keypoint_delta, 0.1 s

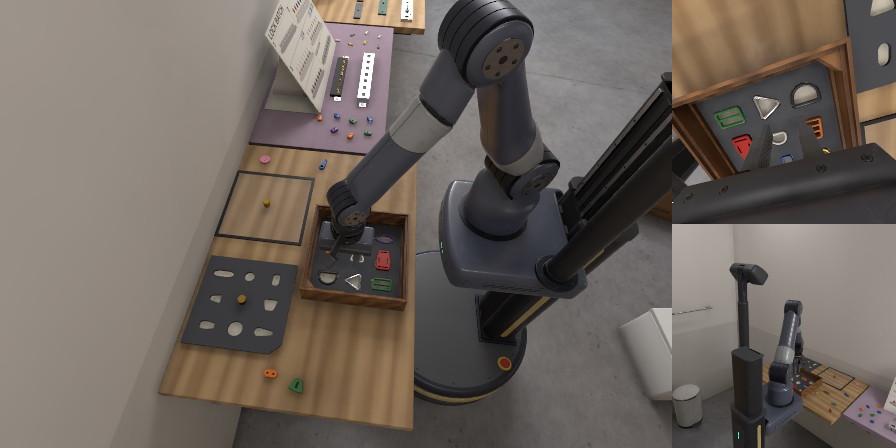R 29 794 438, 0 100 0, -99 0 15, 34. Base. Camera 871, 1 83 56, 100 -1 0

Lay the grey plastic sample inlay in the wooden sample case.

R441500482499499499499499501 B500500500
